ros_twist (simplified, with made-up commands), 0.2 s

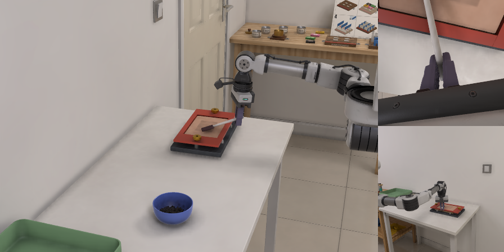R 674 -341 74, 7 3 -100, 46 -89 1, 8. Base. Camera 276 1359 825, 30 -86 -41, -95 -33 0

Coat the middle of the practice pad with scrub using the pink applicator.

twist: {linear: {x: 0.001, y: -0.081, z: -0.002}, angular: {x: -0.03, y: 0.06, z: -0.01}}
gripper: {position: 0.000}
cmd_vel: {linear: {x: 0.000, y: 0.000}, angular: {z: 0.00}}
